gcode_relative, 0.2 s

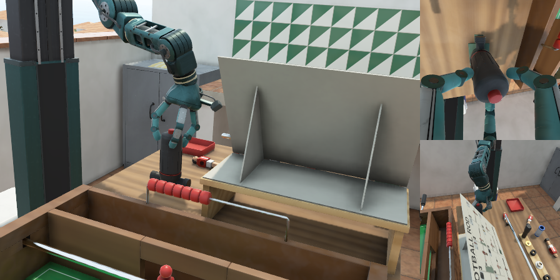R 591 -75 136, -7 -29 -96, -22 -93 30, 63, tips 0 -40 152, 35 20 152, -34 20 152. Camera 1301 -855 480, -57 76 -31, 79 61 6

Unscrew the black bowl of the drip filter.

G91 G1 X0.1 Y0.1 Z-0.1 A0.1 B0.2 C-24.7 S63.0
